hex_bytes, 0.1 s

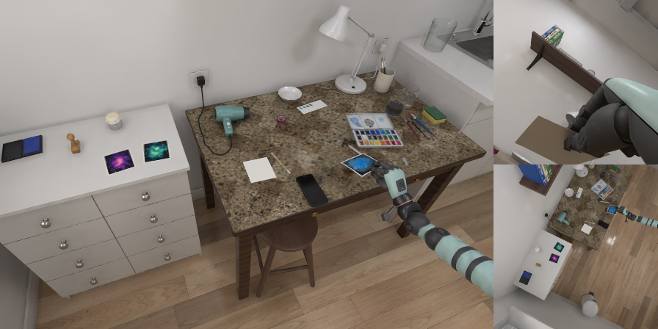R 472 828 763, -37 32 87, -13 -95 29, 0, tips 15 39 126, 21 50 125, 5 52 126, -11 40 63, -27 38 57. Base. Camera 1711, 1 73 68, 100 -2 0

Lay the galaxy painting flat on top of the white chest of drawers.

80387E822800800800FFF800800800800800800800800800800800800800800800800800800
